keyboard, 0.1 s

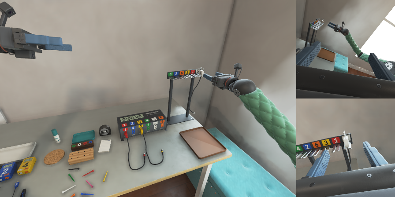R 367 255 776, -32 0 95, 95 0 32, 77. L -253 52 440, 95 13 28, 30 -25 -92, 110. Camera 643, 0 47 88, 100 0 0

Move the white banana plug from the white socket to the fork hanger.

R> d1 r1 s5
